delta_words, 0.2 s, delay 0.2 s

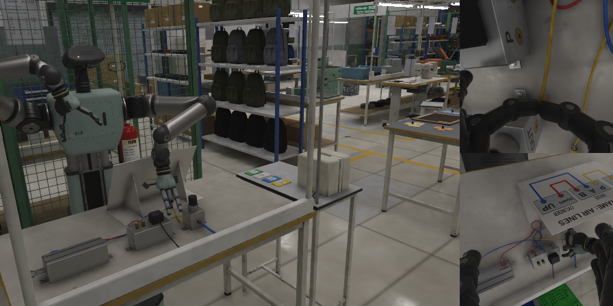R -605 334 1465, 30 94 17, 81 -35 46, 126, tips 0 -75 145, 23 74 147, 0 74 147, -23 74 147. L -267 674 1427, 14 96 -26, -39 30 87, 0, tips 0 12 128, 23 -78 145, 0 -3 131, -23 -89 140. Base. Camera 754, -1 29 96, 100 2 0

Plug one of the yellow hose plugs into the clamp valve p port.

R right 1 away 1 L left 6 up 21 away 1 tipnear 6 cw 34 tipright 1t500492496i500500500m500514490r500500500 B500500500
